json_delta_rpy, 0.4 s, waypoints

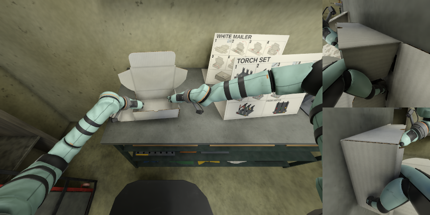R 570 -75 40, 70 2 -71, -6 100 -2, 13, tips 11 27 103, 17 54 104, 3 52 104. L 541 131 17, 65 13 -75, -9 99 9, 0, tips 12 -34 104, 18 -44 104, 5 -42 105. Base. Head 0 43. Camera 147 0 487, 63 0 -78, 0 -100 0

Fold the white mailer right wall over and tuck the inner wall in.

{"right": {"position": {"x": -0.3, "y": 1.3, "z": -3.6}, "rotation": {"roll": 0.1, "pitch": 0.3, "yaw": 0.2}, "grip": 0.02, "thumb": {"thumb_x": 3.5, "thumb_y": 1.0, "thumb_z": 0.1}, "index": {"index_x": 0.4, "index_y": 1.6, "index_z": 0.1}, "middle": {"middle_x": 0.5, "middle_y": 0.5, "middle_z": 0.0}}, "left": {"position": {"x": 0.7, "y": -0.8, "z": -5.5}, "rotation": {"roll": 0.2, "pitch": -0.3, "yaw": -0.2}, "thumb": {"thumb_x": 5.0, "thumb_y": -35.2, "thumb_z": -21.7}, "index": {"index_x": -2.1, "index_y": 20.3, "index_z": -11.7}, "middle": {"middle_x": -0.6, "middle_y": 9.7, "middle_z": -6.0}}}
